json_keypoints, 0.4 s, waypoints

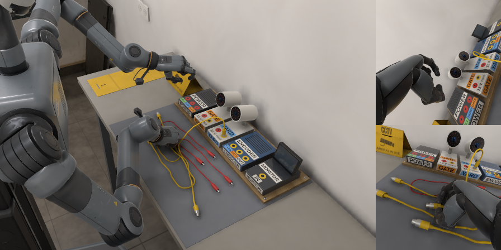R 429 172 -1, -11 40 -91, 99 12 -7, 0, tips 16 33 107, 25 55 109, 6 44 69, -13 40 61. L 545 281 195, 57 13 -81, -79 35 -50, 12, tips 17 -27 107, 26 -66 109, 6 -44 75, -13 -40 67. Base. Camera 251 -788 927, 21 73 -65, 97 -26 1
{"right": {"points": [442.5, 123.6, 108.3, 419.1, 170.5, -0.1, 439.4, 173.0, -1.5], "thumb": [16.3, 32.7, 106.9], "index": [24.7, 55.3, 108.7], "middle": [5.6, 44.2, 69.2], "ring": [-13.2, 40.4, 60.9]}, "left": {"points": [476.6, 265.5, 292.7, 532.1, 286.8, 187.3, 557.4, 275.7, 203.1], "thumb": [17.1, -26.5, 107.4], "index": [25.7, -66.1, 109.1], "middle": [5.6, -43.6, 74.9], "ring": [-13.1, -40.4, 66.7]}, "base": [0.0, 0.0, 0.000]}

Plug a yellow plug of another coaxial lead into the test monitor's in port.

{"right": {"points": [443.3, 122.9, 112.2, 420.0, 169.5, 3.7, 439.8, 172.0, 2.3], "thumb": [19.5, 47.3, 100.5], "index": [23.9, 41.6, 100.2], "middle": [5.6, 44.2, 65.3], "ring": [-13.3, 41.5, 57.0]}, "left": {"points": [477.2, 265.5, 292.5, 532.4, 286.9, 186.9, 558.0, 275.6, 202.9], "index": [25.6, -66.9, 109.1], "middle": [5.6, -43.7, 75.1], "ring": [-13.3, -40.3, 66.2]}}
